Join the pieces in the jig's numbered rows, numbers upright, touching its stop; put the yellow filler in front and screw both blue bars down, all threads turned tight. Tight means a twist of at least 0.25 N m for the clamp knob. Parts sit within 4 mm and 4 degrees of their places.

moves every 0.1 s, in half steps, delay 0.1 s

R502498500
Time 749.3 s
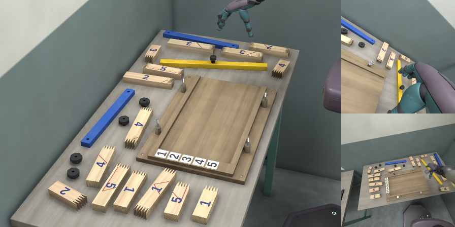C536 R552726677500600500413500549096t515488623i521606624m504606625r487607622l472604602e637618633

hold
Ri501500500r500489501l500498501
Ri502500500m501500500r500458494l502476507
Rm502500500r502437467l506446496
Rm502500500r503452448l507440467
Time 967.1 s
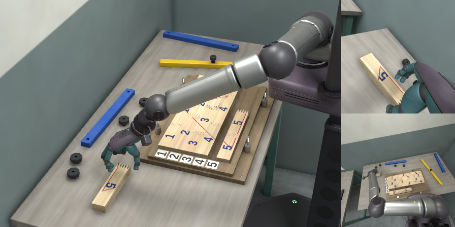C536 R456774553501600500400501509060t515509624i524585626m506584625r490540566l479539560e566690558

R465540478500538502500
R481542491
R494530497
R500514500
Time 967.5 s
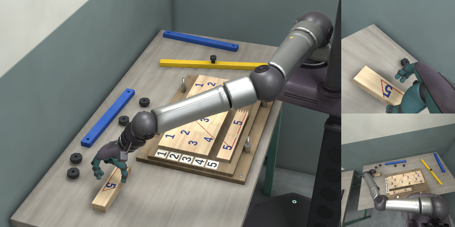C536 R449780547500600500406500533060t515509624i524585626m506584625r490540566l479539560e560707560

hold
hold
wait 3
R504496503
hold
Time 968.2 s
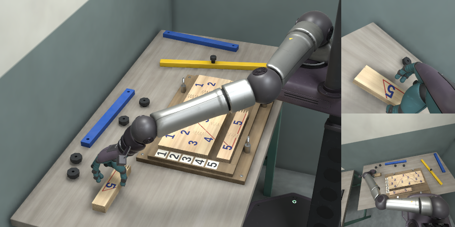C536 R449782547500600500406500534060t515509624i524585626m506584625r490540566l479539560e560708561

R504496503
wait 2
R502508502t500505500i500496500m500495500
R502518502
R502526502t500505500i500495500m500495500
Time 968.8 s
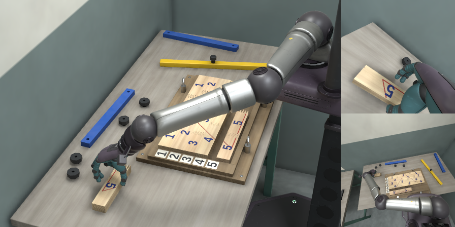C536 R449782547500600500406500534058t515510624i524584626m506583625r490540566l479539560e560708561

R502524502t500504500i500495500m500495500
R502516502t500504500i500494500m500495500
Rt500504500i500494500m500495500
Rt500504500i500494500m500495500
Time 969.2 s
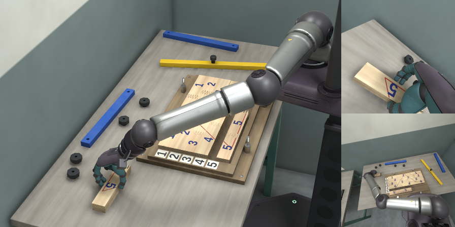C536 R448786548500600500406500534045t515516624i524577626m506576625r490540566l479539560e559710561

Rt500499500i500494500m500495500
Ri500496500m501500500
Rt501516497i499493498m500495498r500500499l500500499
Rt503533491i498487496m500488495r500500497l501500497
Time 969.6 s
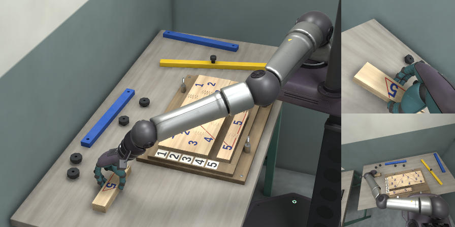C536 R448786548500600500406500534041t515516625i524571626m506572625r490540566l479539560e559711562

R504494501t504542485i497481494m499482493
R502480500r500500497l501501497
R504462501t504540485i498478493m499481493r500500497l501500497
R510430504500496500500l500500498e516460486
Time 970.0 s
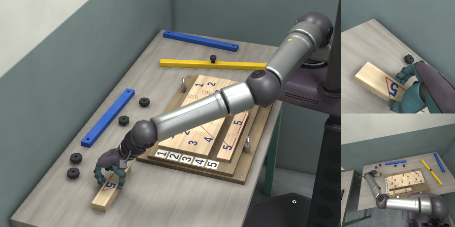C536 R449786548500600500406500534036t515520624i523571625m506571624r490540563l479539557e559710561

R521408509500490500500r500500497l500500498
R543406523500476500500
R567424535500462500500r500501497l500501498
R591456551500448500500e553336496
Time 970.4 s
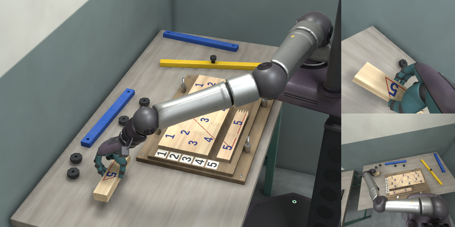C536 R451774549500600500404500529036t515520624i525571625m506571625r490540559l479539554e564701558

R606480560500438500500
R602496557502440500500r500501499l500501499
R589502549502448498500
R574502540502456498500
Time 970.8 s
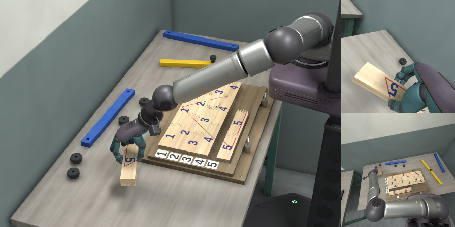C536 R465768557500600499400500500036t515520624i525571625m506571625r490541557l479540552e569672561

R565502537502460498500r499501499l500501499
R561500536502462500500
R561496536502462500500
R559494536500462500500
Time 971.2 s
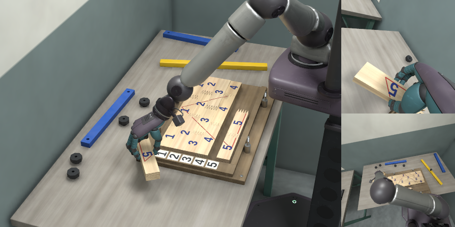C536 R476769564501600500403501477036t515520624i525571625m506571625r490542556l478542551e559651583

R559492534498460500500
R559492534498460500500e454484657
R570494544498452500500e468492659
R588496559498440500500e478500673
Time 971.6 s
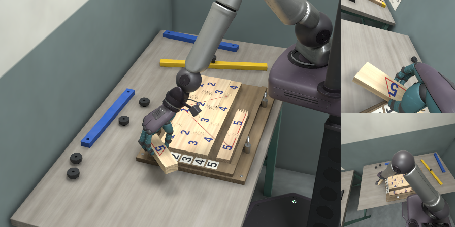C536 R486769571500600501411501454036t515520624i525571625m506571625r490542556l478542551e547643619

R603498575498430500500
R612496587498422500500
R615496592498420498500
R616496596498418498500
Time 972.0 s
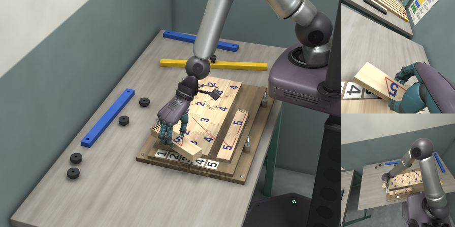C536 R502769583499600501435500424036t515520624i525571625m506571625r490542556l478542551e546645651

R614498599498416498500
R613498603498416498500
R611500605498416498500
R608500609500416498500e572540619
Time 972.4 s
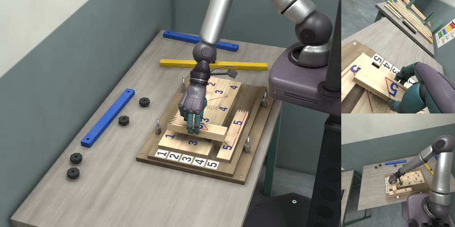C536 R517768596499600501470500405036t515520624i525571625m506571625r490542556l478542551e552650673

R606500610500416498500e573532597
R603500612500416498500e570524578
R603500614501416496500e567518563
R601500616501418496500e563512551
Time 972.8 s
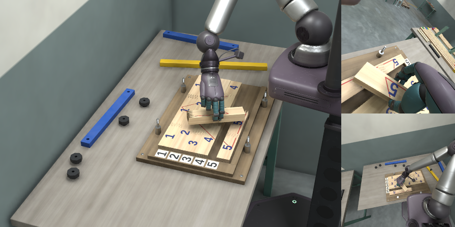C536 R533768614498600500516501401036t515520624i525571625m506571625r490542556l478542551e565655691

R599500617501418496500e559504538
R594500619501418496500e554498527
R592500620501418496500
R590500622501418496500
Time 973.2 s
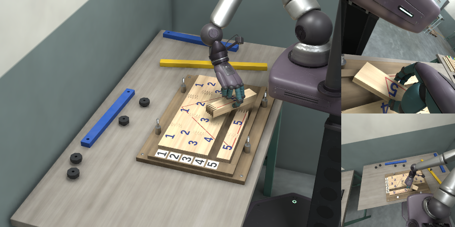C536 R549768632498600500558501418036t515520624i525571625m506571625r490542556l478542551e575656699

R584498617501422496500t506540485i496478493r500501500
R576500606501430496500e546494514
R560510583503446496500e530506515
R540530555503464496500e505522517
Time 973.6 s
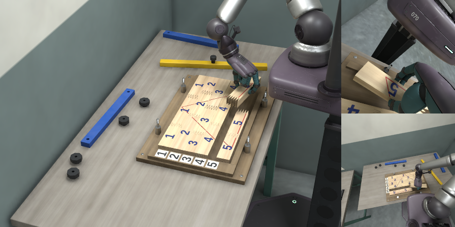C536 R562768651498600499587501451036t516520624i523571625m506570624r490543556l478542551e584654701

R523544530503480496500
R512552512
R508540503t502540485
R504524501
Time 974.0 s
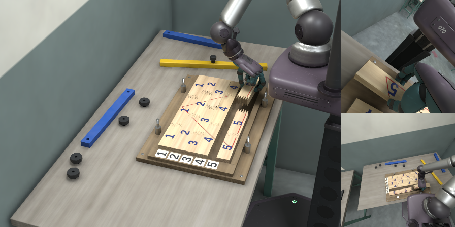C536 R566774659500600500594500465035t517520624i523571625m506570624r490543556l478542551e584658704

hold
hold
hold
hold
hold
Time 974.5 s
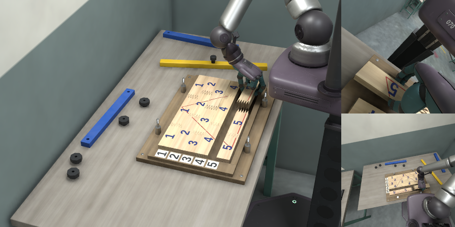C536 R567777659500600500594500466035t516520624i523571625m506570624r490543556l478542551e582661705

R503500496
hold
R501500496t502540485
R500500498
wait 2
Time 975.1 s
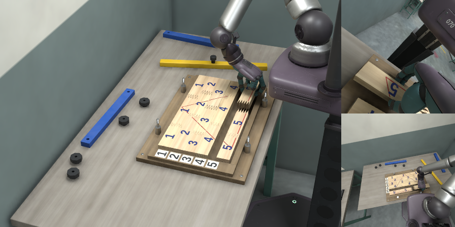C536 R567778659500600500594500466035t515520624i523571625m506570625r490543556l478542551e582661705

R504504499500498500500
R505510497502496500500
R507516495502494500500
R505516493
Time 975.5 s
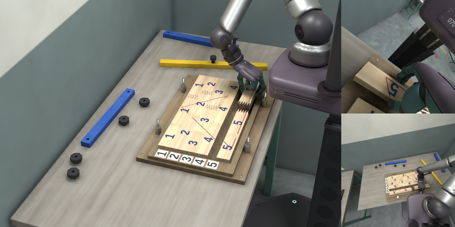C536 R567779658500600501594500467035t515520624i523571625m506570625r490543556l478542551e580662705

R505512495502496500500
hold
hold
hold
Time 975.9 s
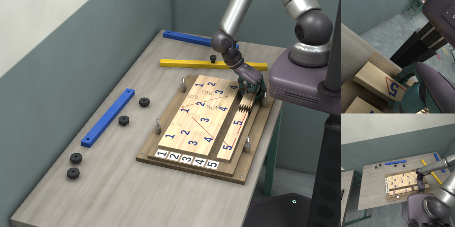C536 R567781658500600502595500469035t515520624i523571625m506570625r490543556l478542551e579663704

R501500496500502500500t502540485i499479494
R501500494500504500500
R500502490
R500500490
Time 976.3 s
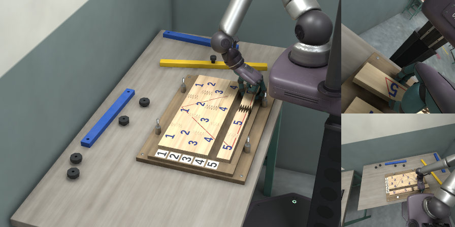C536 R567781657500600502595500468035t514520624i524570625m506571625r490543556l478542551e578663704

R498500486
R497500483
R494500475
R493500466
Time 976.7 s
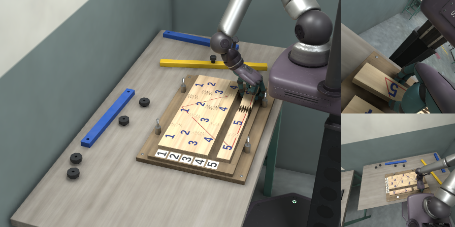C536 R566781656500600501595500468035t514520624i525570625m508571625r490543556l478542551e577664704

R492500462
R494500461t504541485
R496500463502504502500
hold
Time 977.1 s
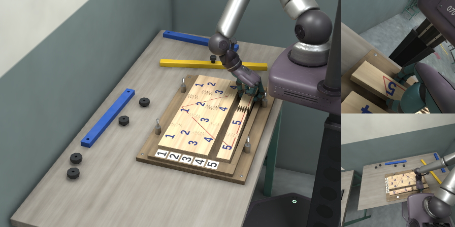C536 R565781654501600502595500468035t522519624i525570626m507570625r490543556l478542551e574665703

hold
hold
hold
R501500492
R506498501
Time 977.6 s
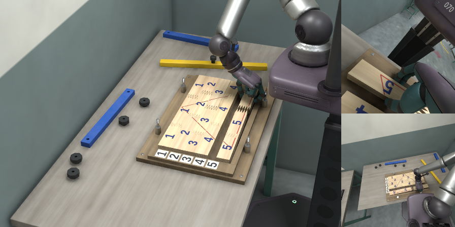C536 R565781653500600503595501467035t524519624i525569625m507570625r490543556l478542551e573664703

R511498510
R513498520
R516498527
R517498531
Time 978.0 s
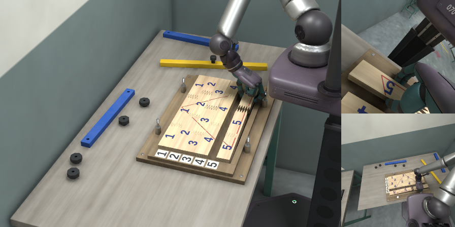C536 R566781654500600502594501467035t521519624i524570625m505570625r490543556l478542551e575664703

hold
hold
R508498503t500541484i497479493
hold
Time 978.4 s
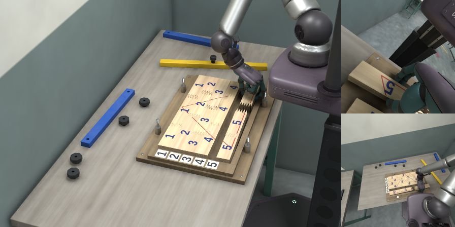C536 R568781658500600502594501466036t520519624i524570625m505570625r490543556l478542551e579663704

hold
hold
hold
R499498494
R494498485502502498500
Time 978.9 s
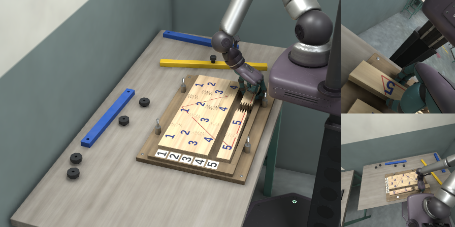C536 R568781658500600502594501467036t521519624i523570625m505570625r490543556l478542551e579663704

R491498480505502497500
R491498478
R494498477
R498498477
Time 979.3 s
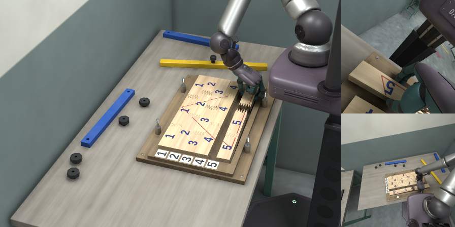C536 R566781657501600504594500467035t521519624i523570625m506570625r490543556l478542551e576663703

R501498480
R501498482t502541484
R497498479
R492500474e482512497
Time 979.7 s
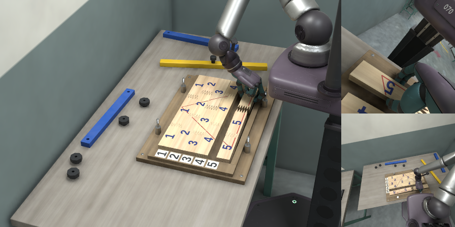C536 R566781653501600504594500466035t521519624i523570625m506570625r490543556l478542551e573664702

R490500474
R492502476
R496500485
hold
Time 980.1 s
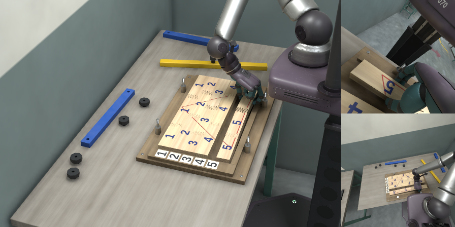C536 R564781649501600504594500466035t522520624i523570625m506570625r490543556l478542551e571665702

hold
R499500494t499531491i499484496m500486495
Rt499511498i500494499m500495499
R495498493500502500500t500499500i500501500m500501500
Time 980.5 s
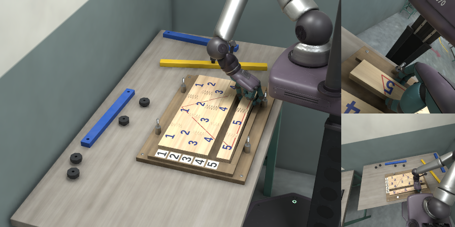C536 R564781649501600504594500466036t522519624i523570625m506570625r490543556l478542551e570666701

R495498493t500497500i499503500m500503500
R493498495t500496500i499505500m500505500
R494496497t496493500i500510500m500510500r500498503l500498504
R498496498501500504500t494496500i500508500m500508500r500499503l500499503
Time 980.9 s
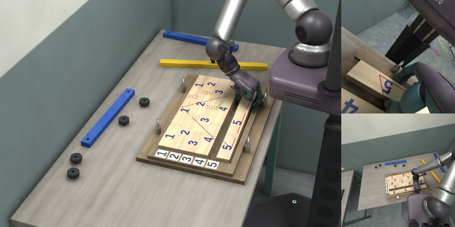C536 R563781648502600504594500465043t523515625i523573626m506573625r490543556l478542551e569666701

R501494496502500511500t494499500i500504500m500504500r500498506l501498505
R505494493505500521500t496501500r500500504l501500503
R506492491507498532500r500500504l500500503
R506490489510498538500t499501500r500500502l500500502
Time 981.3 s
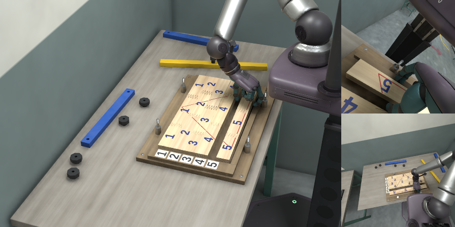C536 R562780647497600505594505465054t516512625i523581626m506581625r490541562l478540556e570664700

R506488489509498542500r500500502
R506490489508498536500l501500501
R501492492505498529500r500500501l501500501
R488494498503500519500r500499501
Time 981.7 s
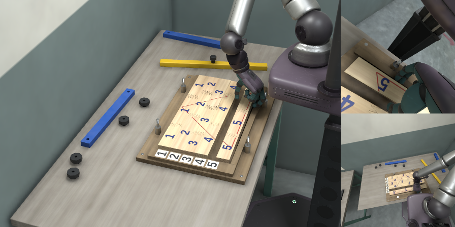C536 R562779646474596511590528468053t515513625i523581626m506581625r490541565l478540558e574653695

R473498506l500499501
R462500510r500499501
R456500507i501499500m500499500
R460500485
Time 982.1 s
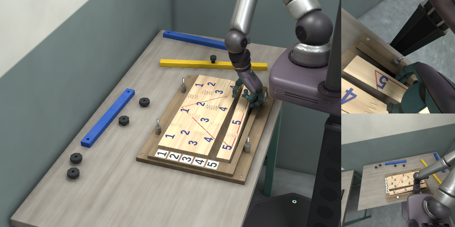C536 R558778646468594512588534468053t515513625i523581626m506581625r490540566l478539559e574652694

R463500455
R462500423e428522468
R458500398m500496500e410524453
R456500385i499496500m500495500e402528442
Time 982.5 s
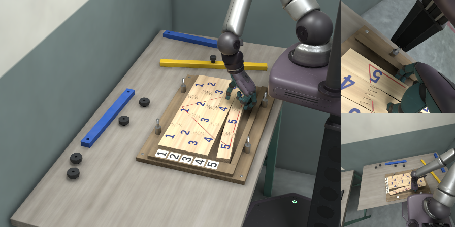C536 R552778642468594512588534468056t515513625i525583626m506584626r490540566l478539559e568654692

R455500379i499495499m500495499
R455500377m500494499
R453500377i499495499m499493499
R451498377i498494500
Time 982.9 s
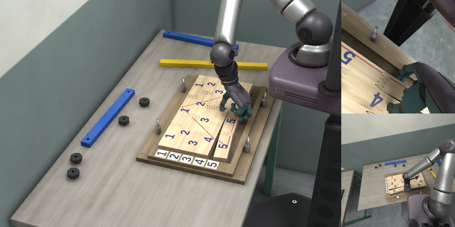C536 R546778623469594512589533468055t515513625i524583625m507584626r490540566l478539559e552658682

R453498377m499494499
R455498379
R455500379i499494500m500493499e439534413
R456500383e447536414
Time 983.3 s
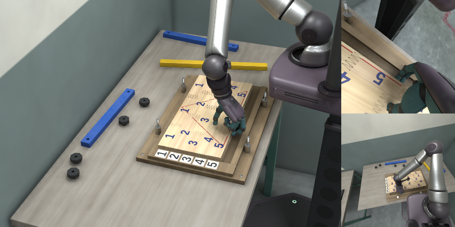C536 R539778604469594512589534468054t515513625i523582625m506582625r490540566l478539559e540662668

R457500390i500494499e455536418
R464500409m499494499
R472498433
R482498461i500495500
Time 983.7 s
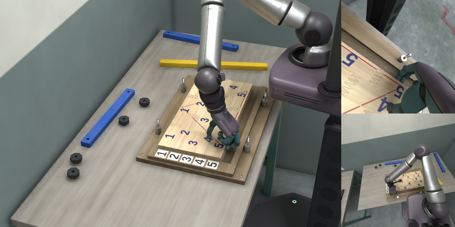C536 R532778584469594512589533468052t515513625i523580625m506580625r490540566l478539559e531669653

hold
hold
R496500499500500502500
hold
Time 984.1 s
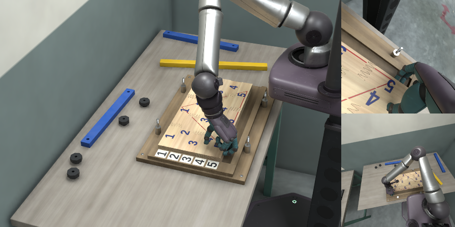C536 R530778580469594512589534468052t515513625i524580625m506580625r490540566l478539559e531669651

hold
R504498499
R512496498
R513482496
R510468500i499497500m500497500
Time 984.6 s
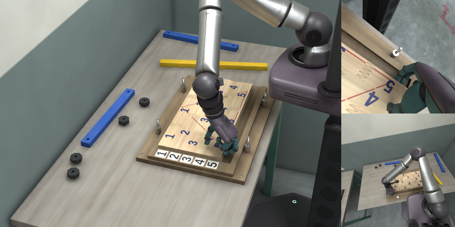C536 R531778580468594512589534468050t515513625i524578625m506578625r490540566l478539559e531669650

R509454509498506500500i499499500
R512452526497512495500i500502501m500502501
R520464554496524489500i501504500m500504500
R528480579492536485500m500504500
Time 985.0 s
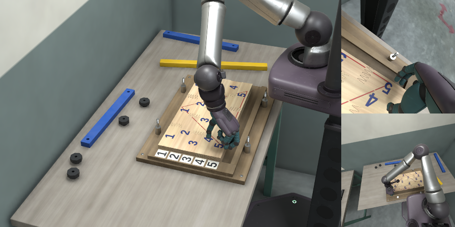C536 R532771582470594512587533464049t515513625i523577626m506577625r490540566l478539559e533665653

R536492603491548480500e555496624
R540496618487556480500i500501500
R543498624485560479500
R544498627481560481500
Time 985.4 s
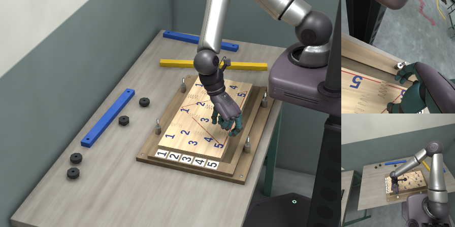C536 R538770598483598513578521441052t515513625i524580625m506580625r490540566l478539559e541663671

R544498629481560483500
R544498629478560484500
R544500629478560484500
R546500629476560486500
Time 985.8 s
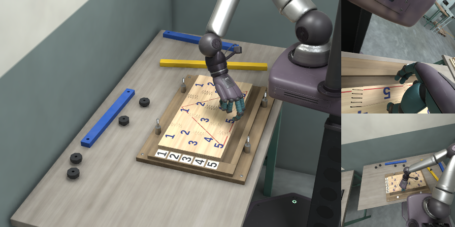C536 R545770619496600505555507417052t515513625i524580625m506580625r490540566l478539559e562664695

R548500631476560488500
R546500631475560492500
R548500631475560494500
R548500631474560496500e709538522
